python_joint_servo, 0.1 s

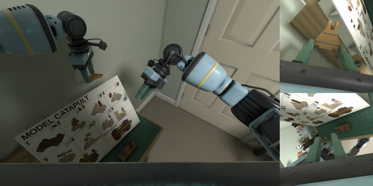R joints 73 21 -62 81 -75 87 23, 436 -7 248, -36 59 -72, 39 -61 -69, 25. L joints 111 34 -105 81 101 -86 -45, 525 219 292, 0 1 -100, -100 1 0, 55. Torso joints 518. Base. Camera 89 -1 643, 68 0 -73, -1 -100 0
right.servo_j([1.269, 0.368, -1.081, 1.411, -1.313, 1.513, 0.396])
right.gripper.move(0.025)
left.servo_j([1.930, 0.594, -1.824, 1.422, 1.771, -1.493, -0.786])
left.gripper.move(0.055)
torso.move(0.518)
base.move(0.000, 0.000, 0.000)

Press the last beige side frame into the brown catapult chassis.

right.servo_j([1.229, 0.378, -1.073, 1.451, -1.323, 1.447, 0.438])
left.servo_j([1.936, 0.617, -1.746, 1.467, 1.888, -1.450, -0.845])
left.gripper.move(0.045)
